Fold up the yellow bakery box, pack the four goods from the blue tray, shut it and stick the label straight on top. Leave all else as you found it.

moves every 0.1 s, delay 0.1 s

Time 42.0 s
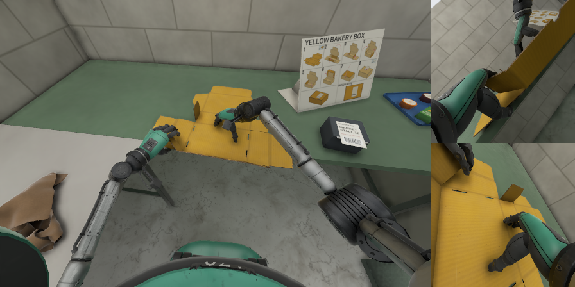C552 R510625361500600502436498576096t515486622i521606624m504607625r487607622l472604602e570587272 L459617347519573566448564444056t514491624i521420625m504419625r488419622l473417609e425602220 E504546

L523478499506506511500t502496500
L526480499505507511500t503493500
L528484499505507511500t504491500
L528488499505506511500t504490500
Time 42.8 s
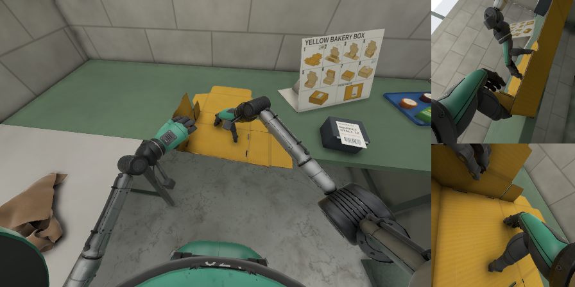C552 R510625361500600502436498576096t515486621i521606624m504607625r487607622l472604602e570587272 L473607346510568573428555458056t514491624i521420625m504420625r488421622l473417609e428603223 E504546

Rm501490502 Lt502480498i500508499m500504499
L499500499t502484499i500505500m500502500r500501500l500499500
L489501491498502498500t502499501i500492502m500492501r500490501l500493499
L479501484495504497500t502519501i500475502m500478502r500477501l499488497
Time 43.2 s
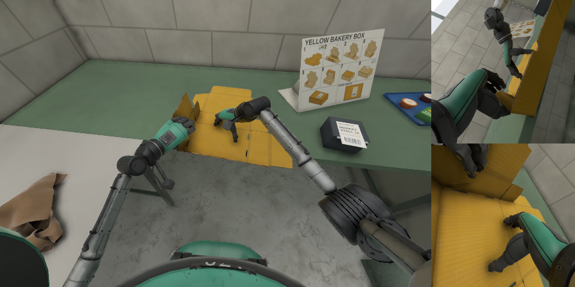C552 R509625361500600502436498577096t515486621i521606624m504607625r487607622l472604602e570587272 L471607344511568572428556459043t513482624i521425625m504421625r488422622l473415609e425602221 E504546

L475501480492505496500t503527500i500471499m500473500r500474500l499481493
R501514497 L481496483490506496500t502528497i500481498m500480499r500480498
R501506497m500490502 L494489492487508497500t501514497i500490498r500489498l500491496
R502498497 L506483500484509497500r500495499
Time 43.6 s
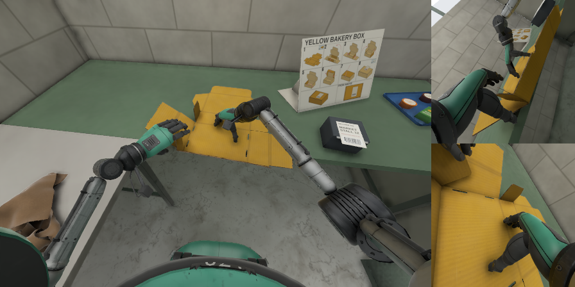C552 R510625360500600501436499577096t516488622i521606624m504606626r487607622l472604602e570587272 L465605336521577561427554458096t515512623i521396625m504395625r487395622l472397603e412597220 E504546

R507491497500501501500m500490502 L511480502482509497500
R516486497502501502500t499499501m500495501 L513480502482508497500
R527484494505500503500t497497501m500505499 L518481504482505499500
R535488492507499504500m500509498 L522485508482500501500
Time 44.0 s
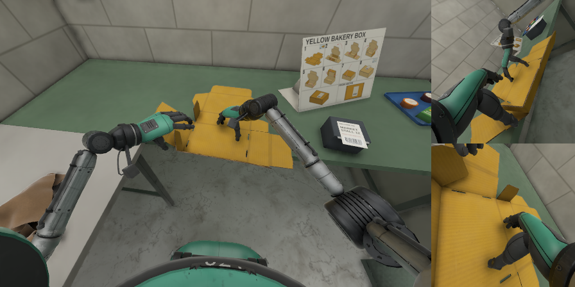C552 R516620358497600504436495577096t517489623i521606624m504598627r487607622l472604602e576588268 L470597336529589536423544453096t516513623i521396625m504394625r487393621l472396602e409596236 E504546

R540490492507499504500t498499500 L526492514484494504500
R541491493507500504500 L527498519487489506500
R540490493507500504500 L528500520489486507500e528502539
R540490492507499504500m500501500 L528501520489486507500e532501538
